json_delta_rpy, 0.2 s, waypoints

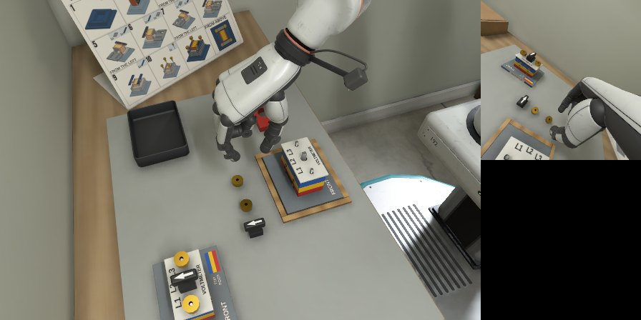R 593 -98 926, 1 -1 -100, 100 0 1, 22, tips 21 36 177, 22 97 178, 9 62 105, -14 57 94, -31 55 84. Camera 712 295 1426, -15 -59 -79, -95 30 -5

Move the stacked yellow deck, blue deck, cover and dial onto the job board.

{"arm": {"position": {"x": -58.4, "y": 16.5, "z": 11.4}, "rotation": {"roll": 0.3, "pitch": 0.5, "yaw": 0.2}, "thumb": {"thumb_x": 0.2, "thumb_y": 0.2, "thumb_z": 0.0}, "index": {"index_x": -0.3, "index_y": -0.3, "index_z": -0.1}, "middle": {"middle_x": -0.4, "middle_y": -0.4, "middle_z": -1.2}, "ring": {"ring_x": -0.1, "ring_y": 0.1, "ring_z": -0.2}, "little": {"little_x": 0.6, "little_y": -0.4, "little_z": -0.4}}}
